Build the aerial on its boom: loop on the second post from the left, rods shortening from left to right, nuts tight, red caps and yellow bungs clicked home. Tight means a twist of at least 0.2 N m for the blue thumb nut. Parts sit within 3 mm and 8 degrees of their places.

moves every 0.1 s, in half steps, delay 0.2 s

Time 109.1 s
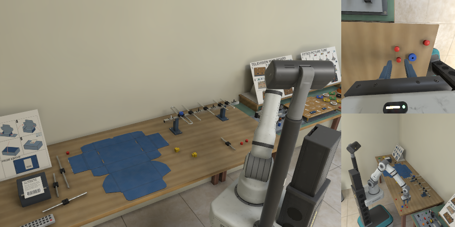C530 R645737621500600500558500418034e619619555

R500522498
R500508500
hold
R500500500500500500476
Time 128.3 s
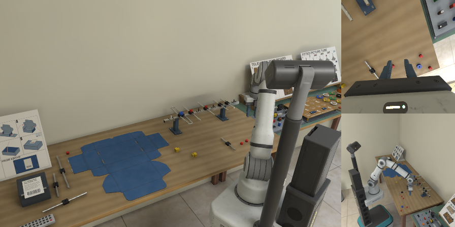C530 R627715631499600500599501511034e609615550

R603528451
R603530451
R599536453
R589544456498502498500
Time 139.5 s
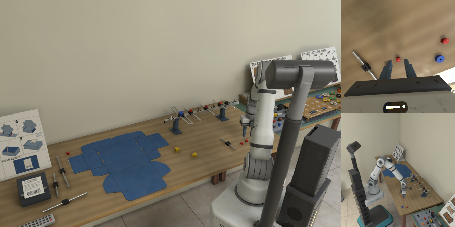C530 R617737612500600500600500510034e606613547

R500516498
R500534494
R500542496
R500536498
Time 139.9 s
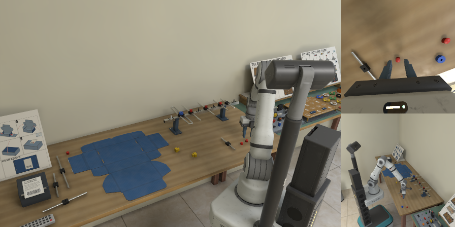C530 R617739612500600500600500510034e606613547

R500522498
hold
hold
R500500500500500498473
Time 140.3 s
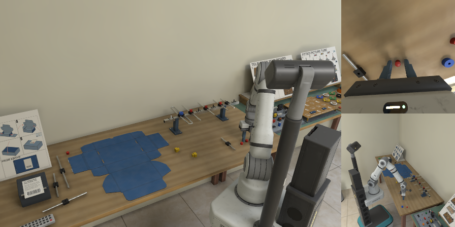C530 R617745612500600500600500510034e607616552

hold
hold
hold
hold
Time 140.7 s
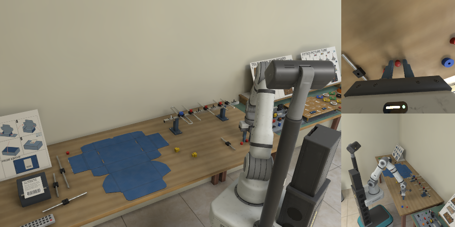C530 R617745611500600500600500510022e607616552

hold
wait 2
R498478502
R498454506
R493428522
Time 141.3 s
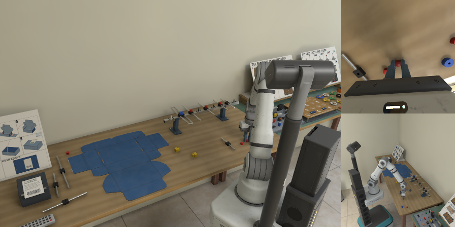C530 R617745611500600500600500510015e607616552

R489416542
R482418568
R476430583
R474440593500498502500
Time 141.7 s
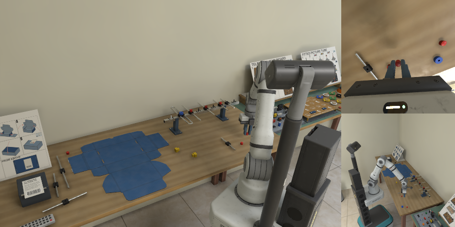C530 R616732616501600500600499509015e605612546

R473440595
R475442595
R473446597500498500500
R471454601
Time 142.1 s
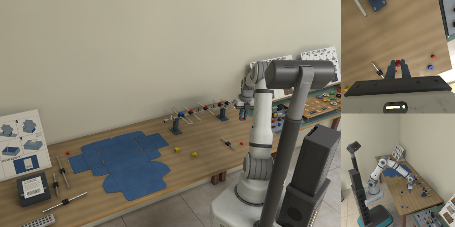C530 R611718634500600500599500510015e603615552

R471460605
R469472607
R469482609502498500500
R469490611
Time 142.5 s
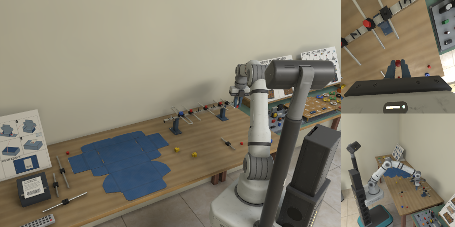C530 R605708654500600499599500511015e601624565

R471496607
R480516581500498500500
R487534552
R493534524
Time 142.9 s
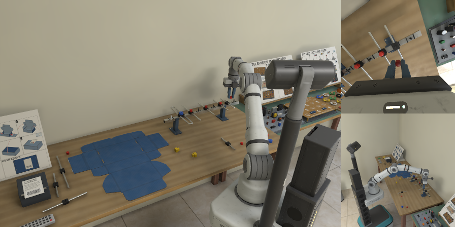C530 R599705676500600500599500512015e598643583

R498524510
R500514502
R500508500
hold
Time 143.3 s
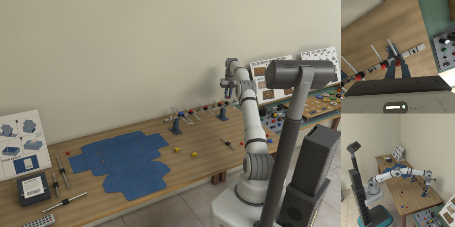C530 R597711683500600500599500513015e597653590

R500500498
hold
R502500500
hold
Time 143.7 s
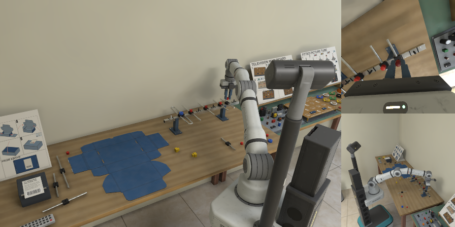C530 R597712683500600500599500513015e597653590

hold
R500506498
R502510498
R502512498
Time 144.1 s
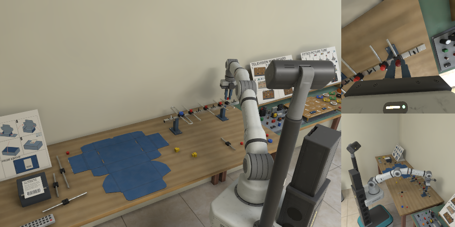C530 R598712683500600500599500513015e597653590

R500510498
R500510498
R500512500
R500516500
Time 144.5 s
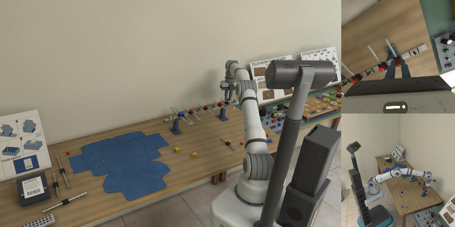C530 R598714682500600500599500513015e598653590

R500518500
R500518500
R502518502
R502520502
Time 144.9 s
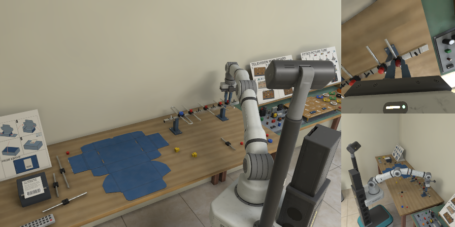C530 R598717682500600500599500513015e598653590

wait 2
R502514502
R502506502
R502500502
R502494502
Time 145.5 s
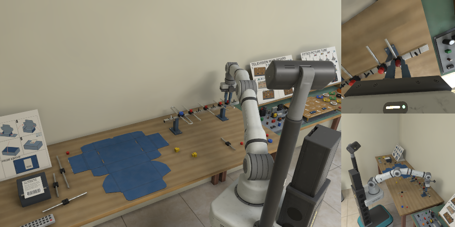C530 R598717682500600500599500513015e598653590

hold
hold
R502494502502500500513
hold
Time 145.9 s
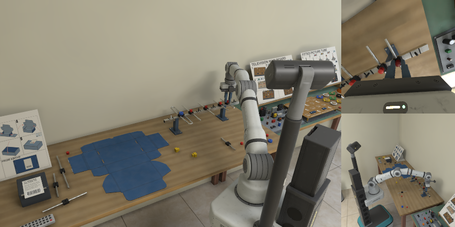C530 R598717682500600499599500513015e598653590

R500494500
hold
hold
hold
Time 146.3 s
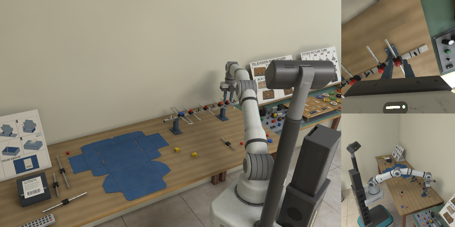C530 R598716683500600500599500513028e598653590

R500478498
R494456494500498500510
R479442475500486500500
R459448455500474500500
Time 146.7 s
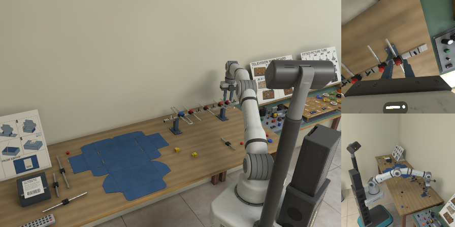C530 R598713682500600500599500513028e598652589

R446466439500466500500
R442488430500462500500
R440502428500460500500
R438502428500460500500
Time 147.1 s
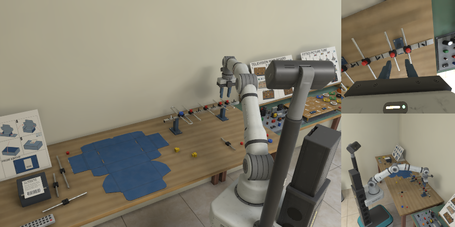C530 R589705673500600500595500531038e594641582

R438500428500462500500
R438500428498462500500
R438500428498460500500
R438502430500460500500
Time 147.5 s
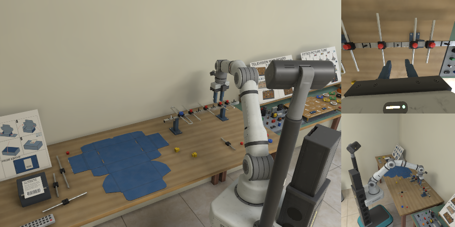C530 R576705659500600501583499556038e589628569

R438502430500460500500
R438500428498460500500
R438500428498460502500
R438502428500460502500
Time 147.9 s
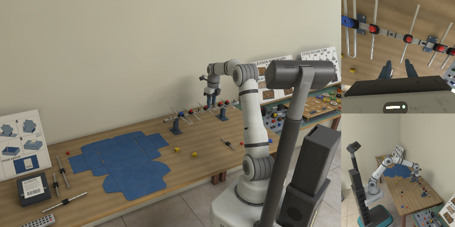C530 R563706644501600501563499578038e585620559

R438502430500462500500
R438502430500462500500
R438502430498460500500
R440500428498460500500
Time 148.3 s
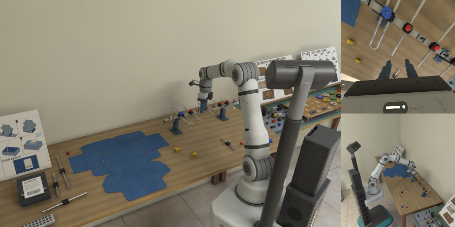C530 R550706630500600501539499592038e581615549

R440500428500460500500
R438502430500460502500
R438506428500460502500
R438514430498460500500
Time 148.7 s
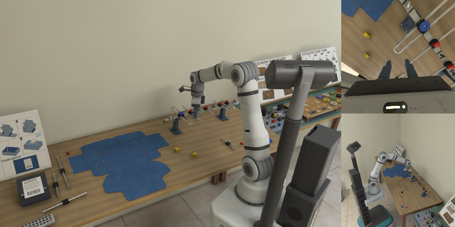C530 R538707615501600501511499599038e578612541

R438526428498460500500
R438538430500462500500
R440552432500462502500
R442564432500462502500
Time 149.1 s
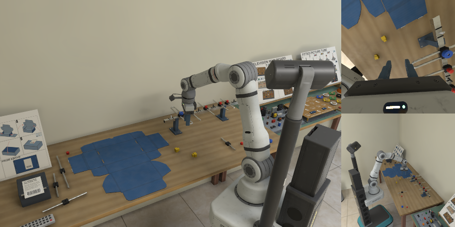C530 R525711601500600500483500599038e575610535

R450578441500466500500
R457582449500472500500
R473572467498482500500
R486558484498492502500
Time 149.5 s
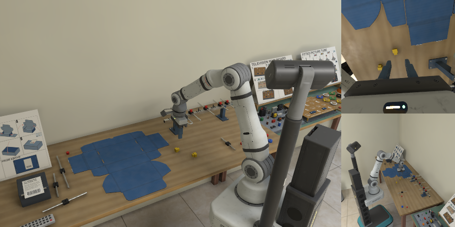C530 R513725588501600501459500591038e568612533

R496540494500498502500
R498524498
R500510500
R500504500500500500500
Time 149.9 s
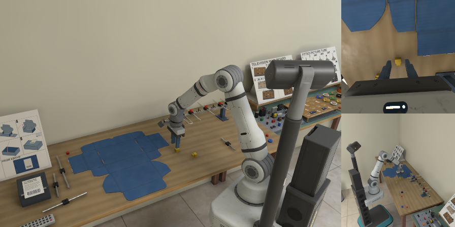C530 R510736585500600500453500588038e562615536

hold
R500500500
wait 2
R504516502500496500500
R508534502500494500500
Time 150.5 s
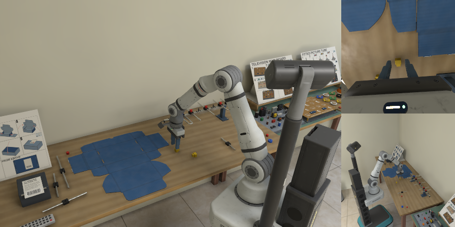C530 R510737585500600500453500588038e561616537

R508542502
R504538500
R502522500
R500510500
